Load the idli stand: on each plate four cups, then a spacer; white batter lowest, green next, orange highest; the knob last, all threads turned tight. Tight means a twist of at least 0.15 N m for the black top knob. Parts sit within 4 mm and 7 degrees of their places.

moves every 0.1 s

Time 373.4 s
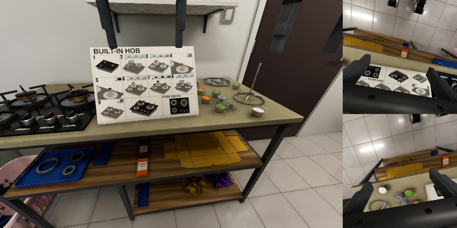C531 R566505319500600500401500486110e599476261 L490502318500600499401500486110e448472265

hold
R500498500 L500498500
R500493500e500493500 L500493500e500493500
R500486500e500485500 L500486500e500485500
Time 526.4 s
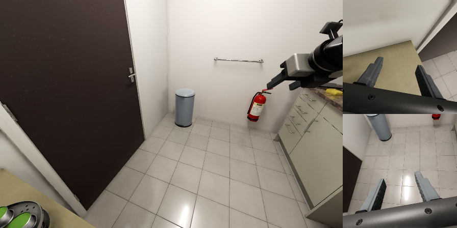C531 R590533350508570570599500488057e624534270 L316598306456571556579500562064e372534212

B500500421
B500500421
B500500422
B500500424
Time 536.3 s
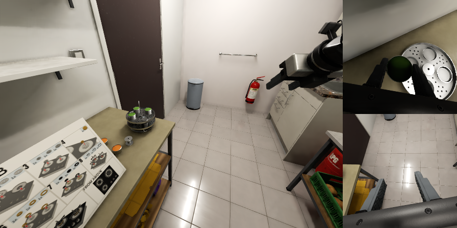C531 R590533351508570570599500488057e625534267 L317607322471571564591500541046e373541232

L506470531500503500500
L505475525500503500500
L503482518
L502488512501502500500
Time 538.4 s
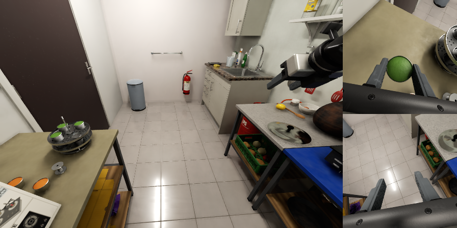C531 R590533350508570570599500488057e625534268 L320597334474571566593500537046e374539239

R499500500 L499500499 B500500464
L499500498 B500500478
L499500498
R498500501 L499500498
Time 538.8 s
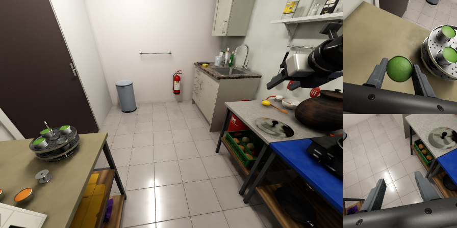C531 R590533350508570570599500488057e626534266 L319597333474571566593500537046e374538241

hold
hold
hold
L504494503500501500500
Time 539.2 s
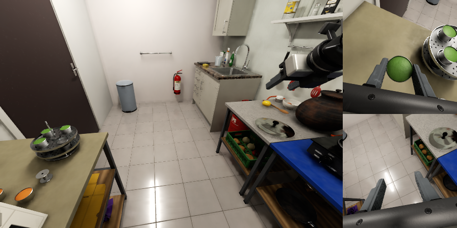C531 R590533351508571570599500488057e625534267 L319597333474571566593500537046e374539240

L509489506500502500500
L515484510500503501500
L521482514500504500500
L529484521500504500500
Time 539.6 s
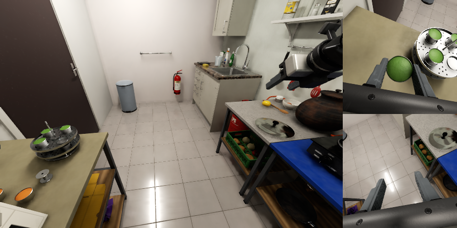C531 R590533351508570570599500488057e625534267 L326590338477570567594500533046e374536240

L535489528500505500500
L540497533500505500500
L541502534500505500500
L541506535500504500500
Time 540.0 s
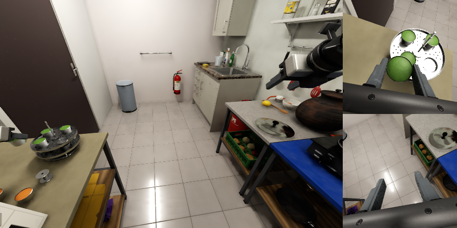C531 R590533351508571570599500488057e625534267 L343589352482570569597500526046e376535246

L540509535500504500500
L537513533500504500500
L533516530500504500500
L526518524500503500500
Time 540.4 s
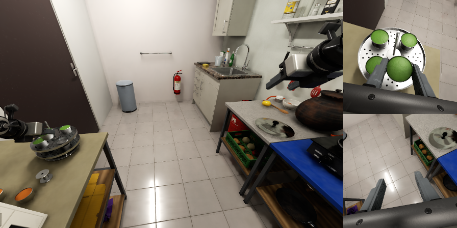C531 R590533351508571570599500488057e625534267 L359595365486571569598500520046e381537258

L519518519500502500500
L512515513501502500500
L509511508
L504505504
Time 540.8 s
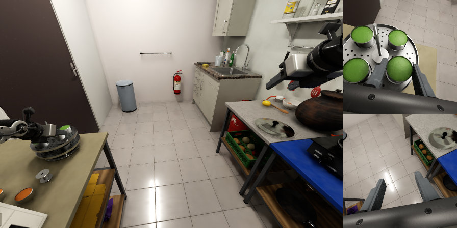C531 R590533351508571570599500488057e625534267 L364601370487570570598500518046e385541264

L501501501
hold
hold
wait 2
L500504500
